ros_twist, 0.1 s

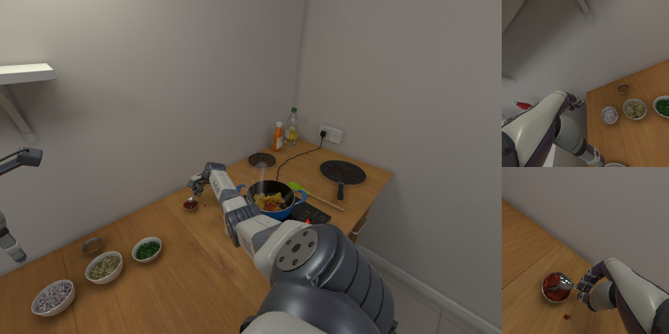R 653 -626 863, 14 0 -99, 95 -28 13, 2, tips 15 39 125, 24 55 125, 6 55 126, -11 43 57, -22 41 52. L 619 -83 1167, 0 0 -100, -100 0 0, 96, tips 15 12 123, 21 -106 124, 4 -106 125, -13 -107 122, -28 -104 102. Base. Head -63 33. Camera 91 -79 1499, 38 -75 -55, -89 -46 0

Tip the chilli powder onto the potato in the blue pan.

right_twist: {linear: {x: 0.000, y: 0.000, z: 0.000}, angular: {x: 0.00, y: 0.00, z: 0.00}}
right_gripper: {position: 0.000}
right_thumb: {thumb_x: 0.000, thumb_y: 0.000, thumb_z: 0.000}
right_index: {index_x: 0.000, index_y: 0.000, index_z: 0.000}
right_middle: {middle_x: 0.000, middle_y: 0.000, middle_z: 0.000}
right_ring: {ring_x: 0.000, ring_y: 0.000, ring_z: 0.000}
right_little: {little_x: 0.000, little_y: 0.000, little_z: 0.000}
left_twist: {linear: {x: 0.000, y: 0.000, z: 0.000}, angular: {x: 0.00, y: 0.00, z: 0.00}}
left_gripper: {position: 0.096}
left_thumb: {thumb_x: 0.000, thumb_y: 0.000, thumb_z: 0.000}
left_index: {index_x: 0.000, index_y: 0.000, index_z: 0.000}
left_middle: {middle_x: 0.000, middle_y: 0.000, middle_z: 0.000}
left_ring: {ring_x: 0.000, ring_y: 0.000, ring_z: 0.000}
left_little: {little_x: 0.000, little_y: 0.000, little_z: 0.000}
cmd_vel: {linear: {x: 0.000, y: 0.000}, angular: {z: 0.00}}
head: {pan: 0.00, tilt: 0.00}
